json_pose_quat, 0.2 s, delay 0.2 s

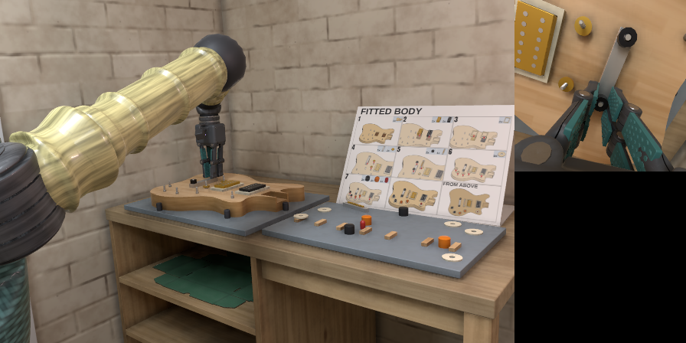R 928 72 970, -1 1 -100, 11 99 1, 16. Camera -277 -815 1257, 84 51 -20, 50 -86 -6
{"arm": {"position": [0.928, 0.072, 0.970], "rotation": [0.007, -0.055, -0.998, -0.003], "gripper": 0.016}}

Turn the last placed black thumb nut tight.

{"arm": {"position": [0.928, 0.071, 0.971], "rotation": [0.008, -0.459, -0.889, -0.001], "gripper": 0.013}}
